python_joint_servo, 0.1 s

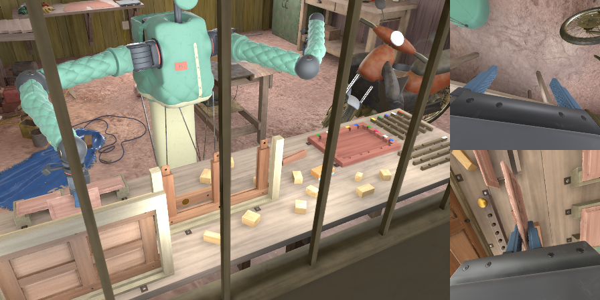R joints 103 73 -109 83 88 -85 -75, 763 -736 179, -1 -12 -99, -100 9 0, 13. L joints 87 15 79 124 86 101 41, 247 766 284, 0 0 -100, 0 100 0, 110. Torso joints 661. Base. Camera 1906 -812 1038, -73 43 -54, 51 86 0
right.servo_j([1.802, 1.273, -1.906, 1.446, 1.529, -1.491, -1.316])
right.gripper.move(0.013)
left.servo_j([1.525, 0.265, 1.381, 2.159, 1.498, 1.769, 0.716])
left.gripper.move(0.110)
torso.move(0.661)
base.move(0.000, 0.000, 0.000)

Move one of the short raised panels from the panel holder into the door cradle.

right.servo_j([1.812, 1.253, -1.883, 1.515, 1.534, -1.529, -1.230])
right.gripper.move(0.000)
